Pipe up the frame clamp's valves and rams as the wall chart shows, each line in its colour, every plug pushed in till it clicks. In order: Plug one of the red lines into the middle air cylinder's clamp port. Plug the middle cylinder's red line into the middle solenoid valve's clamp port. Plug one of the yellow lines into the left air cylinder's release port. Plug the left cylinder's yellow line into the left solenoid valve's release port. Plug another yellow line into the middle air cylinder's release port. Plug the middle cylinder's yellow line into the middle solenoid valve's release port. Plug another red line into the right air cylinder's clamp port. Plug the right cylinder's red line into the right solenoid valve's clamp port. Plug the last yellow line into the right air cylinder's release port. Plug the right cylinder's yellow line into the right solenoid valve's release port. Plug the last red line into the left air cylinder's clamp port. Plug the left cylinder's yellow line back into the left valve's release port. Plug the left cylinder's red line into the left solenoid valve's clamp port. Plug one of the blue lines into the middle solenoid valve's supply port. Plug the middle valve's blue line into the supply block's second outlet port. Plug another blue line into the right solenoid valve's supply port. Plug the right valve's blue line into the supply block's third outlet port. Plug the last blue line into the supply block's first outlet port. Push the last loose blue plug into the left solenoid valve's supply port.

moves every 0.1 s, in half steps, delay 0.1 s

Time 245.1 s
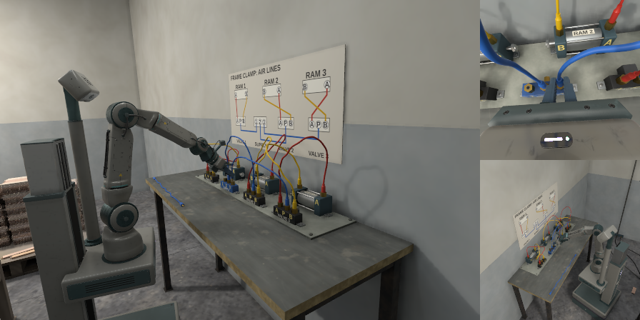C511 R484589580560571537551502414013e387507508

R503510501
R503514501
hold
hold
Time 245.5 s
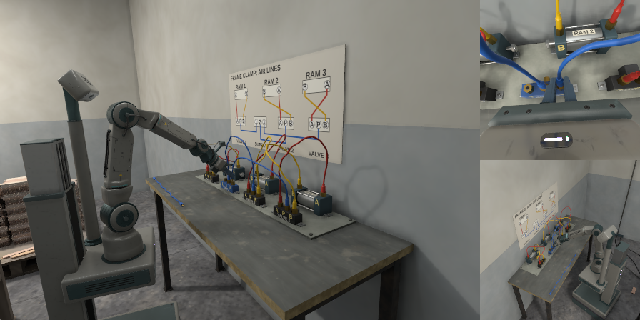C511 R484589580561570538551502414013e388507508

hold
R499508498
R496506498
hold
R496508498
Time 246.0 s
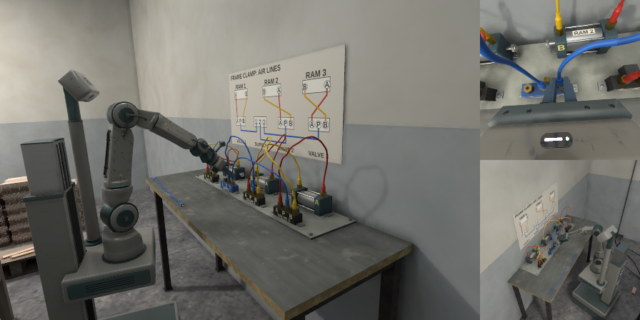C511 R484589580561570538551502414013e388507508

R499510498
R499512498
hold
hold
R499504498
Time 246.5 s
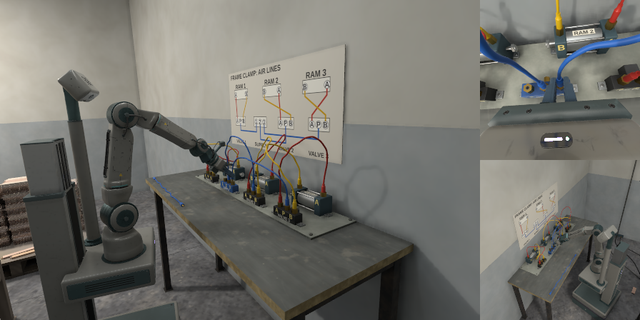C511 R484589580561570538551502414013e388507508

R499498498
R500498500
R504498502
R507502503
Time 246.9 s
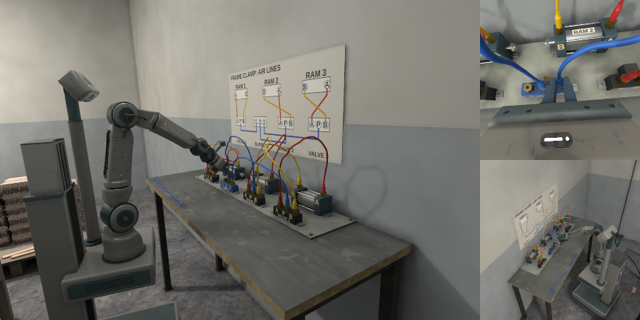C511 R484589580560571537551502414013e388507508

R503508501
R500510500
R499510498
R501508497
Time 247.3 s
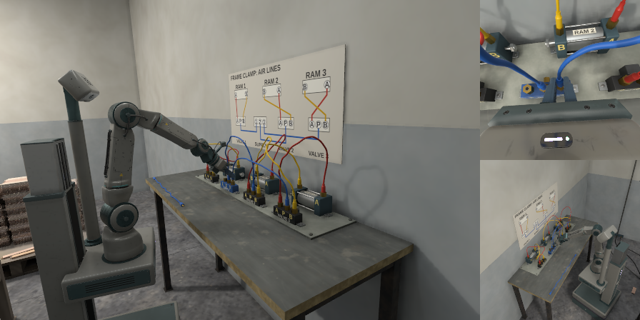C511 R485590580560570537551502414013e389508509

hold
hold
R500514500
R500522500
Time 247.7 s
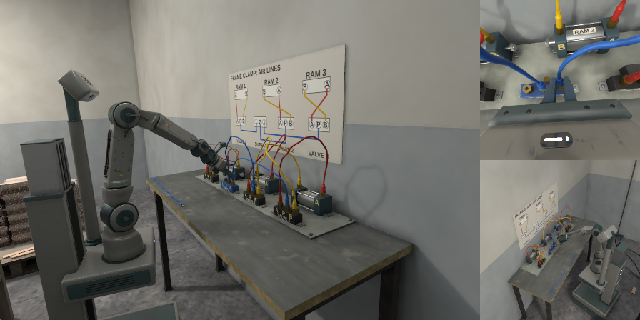C511 R485591580561570538551502414013e389508509

R502524499
R502530499
R502532499
hold
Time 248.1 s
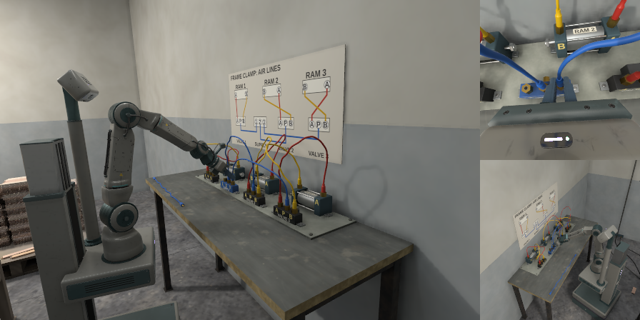C511 R484592580561569538551502414013e389508510

R502514499
R502506499
R502502499
R502498499
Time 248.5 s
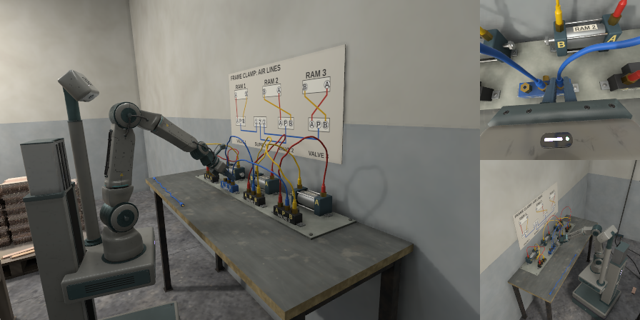C511 R484593580561570538551502414013e389508510

R502496499
hold
hold
R500500500
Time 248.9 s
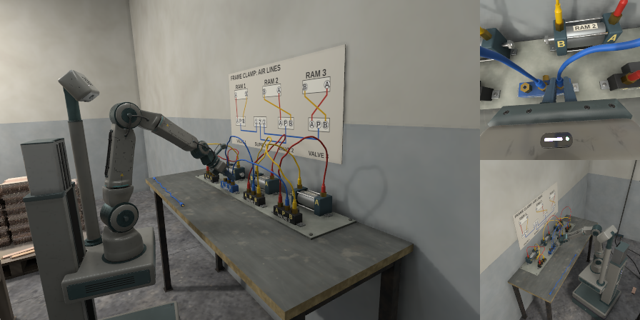C511 R484593580560571537551502414013e389508510

hold
hold
hold
R500500500500500500510
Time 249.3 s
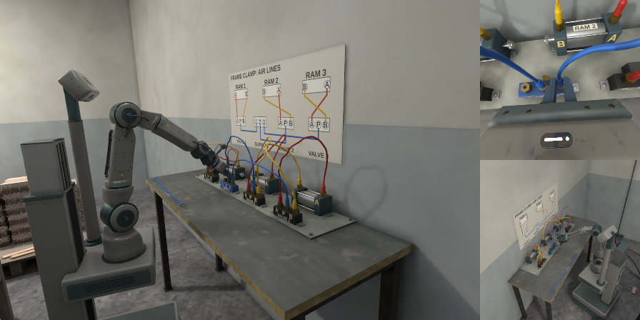C511 R484593580560571537551502414013e389508510

hold
hold
hold
R491494494
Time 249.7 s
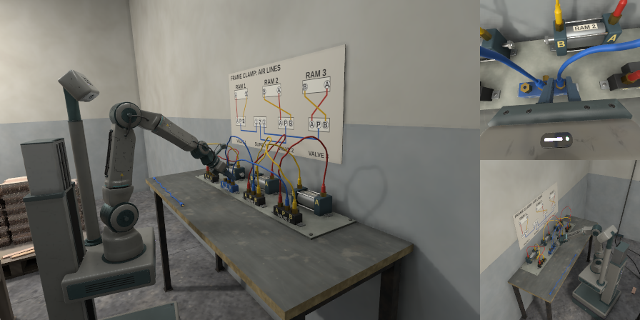C511 R484593580560571537551502414023e389508510

R470482479
R449472468492498498500
R443476465478492495500
R447486467464486495500
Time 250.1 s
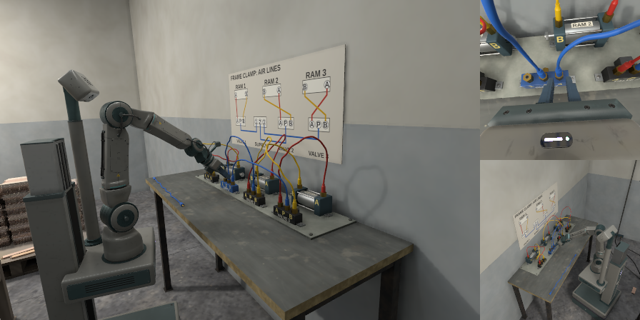C511 R477589575561572535552497415023e384507504

R452496473454482494500
R457504480452480495500
R458508482451480497500
R457508480452478499500
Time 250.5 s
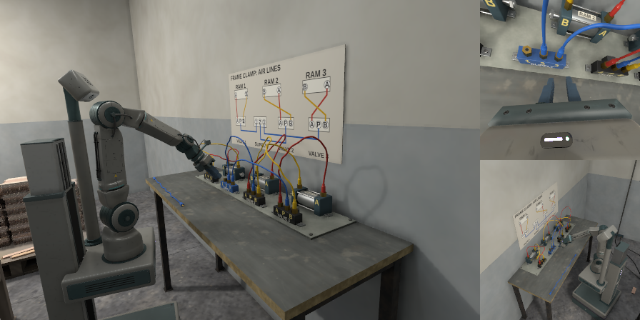C511 R467588570560578518562469428023e378506499

R458508482453478501500
R458510482453478504500
R457510484452478506500
R456510483453478508500
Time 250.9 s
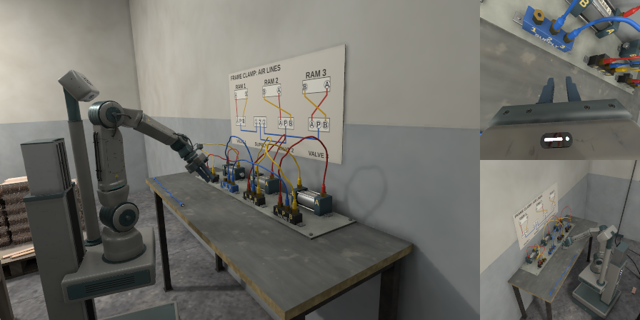C511 R457590566558581500573448455023e377506499

R456510483454478510500
R456510483455478511500
R456510483455480514500
R456510483456480516500
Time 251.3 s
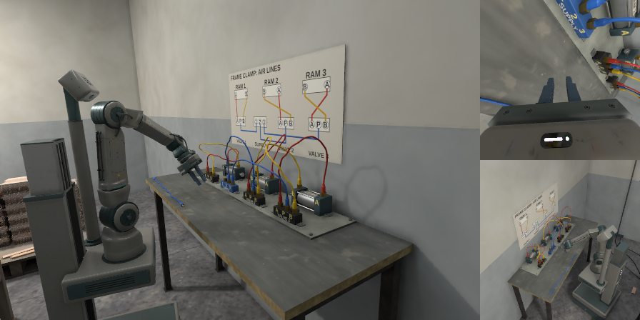C511 R448592562554582482582444487023e378506502

R456510483457478518500
R456508483456478520500
R457510484457480522500
R457510484458480524500
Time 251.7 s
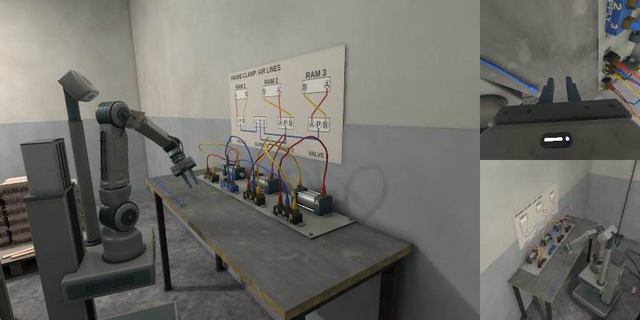C511 R438594558547580463588456518023e380507507

R456510483459480525500
R456510483460482527500
R457512484465484527500
R458512486471486525500
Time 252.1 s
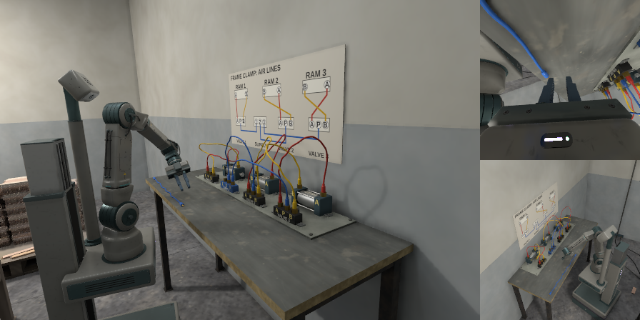C511 R429596555539574446590482541023e383507513

R459514488478490518500
R468514490487494510500
R484508493494498506500
hold
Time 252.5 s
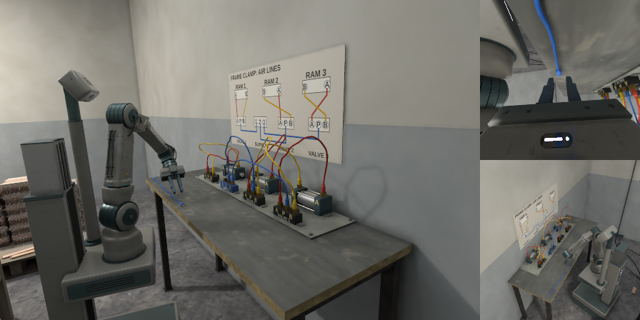C511 R421599552535571438588499548023e384508517

R500500500
hold
R503502493
R512512481
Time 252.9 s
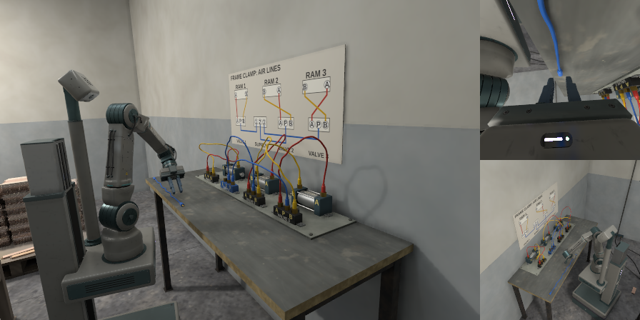C511 R421599552534571438588500548023e384508517

R521520466
R525524456
R525526456500498500500
R518528465
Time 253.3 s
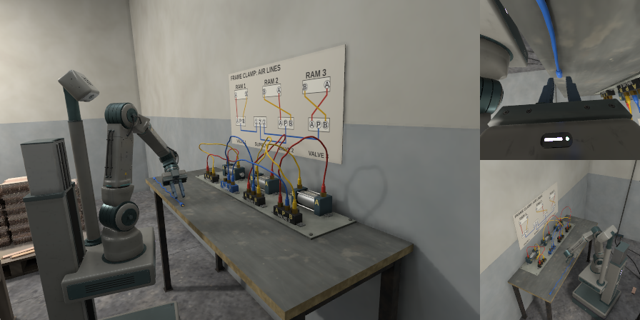C511 R425604544534571438588500548023e384508515

R513528475
R508524486
R505518492
R503512498
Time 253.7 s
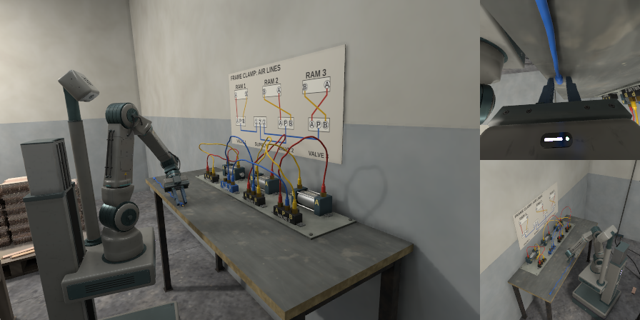C511 R428609540534571438587500549023e385508515

R502508499
hold
R502508499502500499500
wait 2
R502508499502500499477
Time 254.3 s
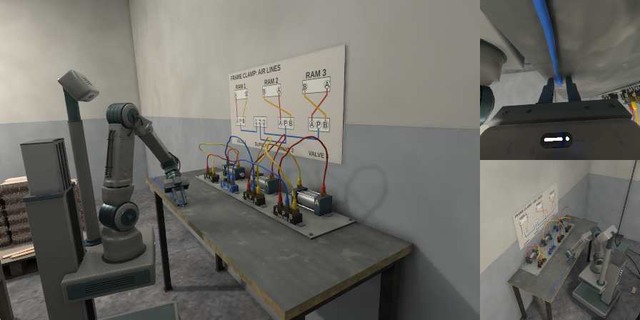C511 R428610540535570438587500549023e385508516

hold
hold
hold
R506508501
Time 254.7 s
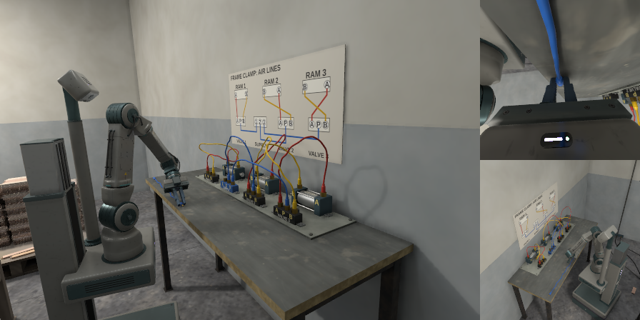C511 R428610539535570438588500548014e385508516

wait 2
R515484512505500497500
R525460525510502494500
R527452532519508486500
R531460538529514475500
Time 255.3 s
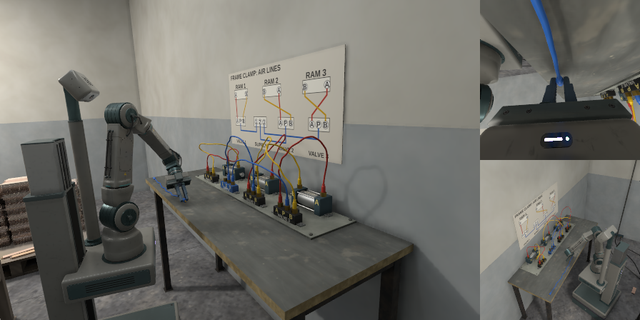C511 R431604543536572441588494547014e384508514

R532468539536518471500
R532474539540520473500
R533478541539520476500
R534480543539520476500
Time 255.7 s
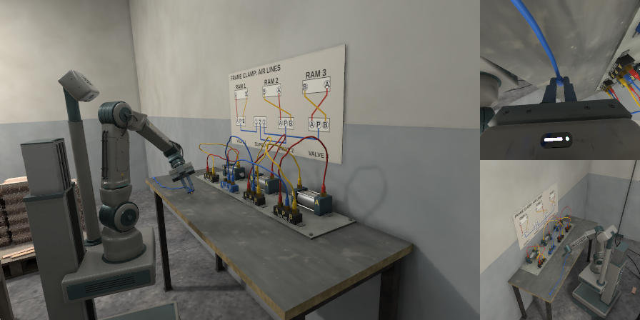C511 R438598551544578456590466529014e381507508

R534482543542520476500
R534482543544520480500
R534484543543520482500
R532484544543522485500
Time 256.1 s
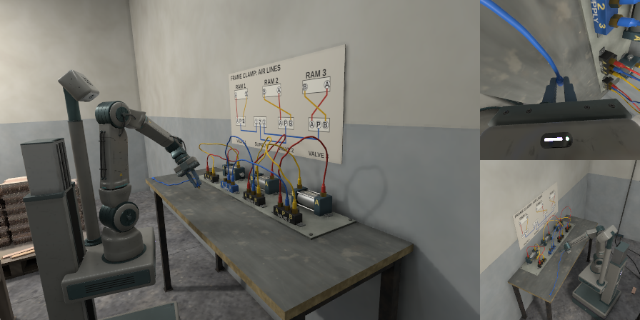C511 R445594561551582473585447501014e380506506

R533486545544522487500
R535486544544522487500
R535486544545522489500
R534486543547520492500
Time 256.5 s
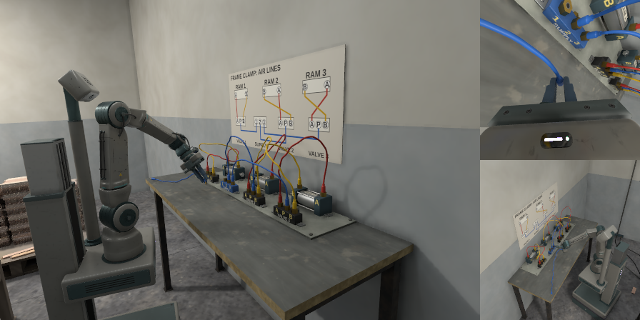C511 R452591571556582491577444469014e380506505

R532486544546520495500
R532484544546522495500
R535486544546522497500
R535486544547520499500
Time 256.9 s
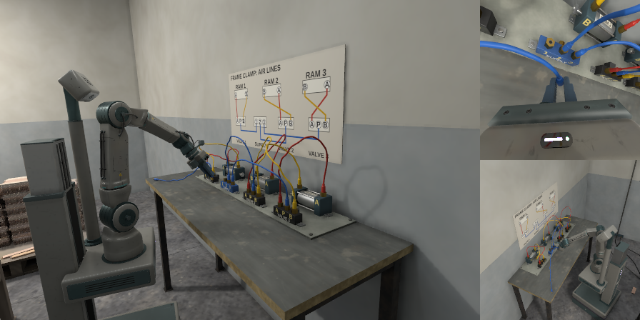C511 R460588580559580509567457440014e381506506

R535486544548520501500
R534486543547520504500
R534488540544518506500
R534492540539514506500
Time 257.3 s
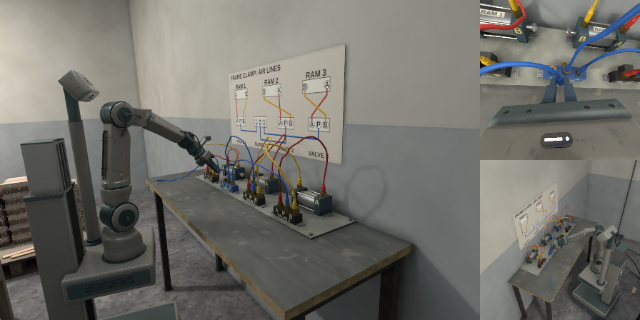C511 R467585590561575527557483419014e383507507

R537496536529510505500
R534502528518506503500
R521504515
R506500506503500501500
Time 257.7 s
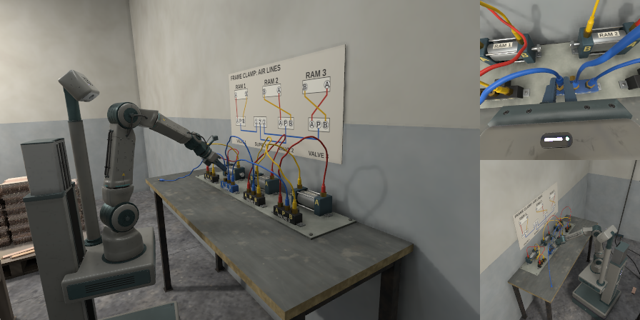C511 R474585597560571536551501414014e388508512

hold
hold
hold
hold
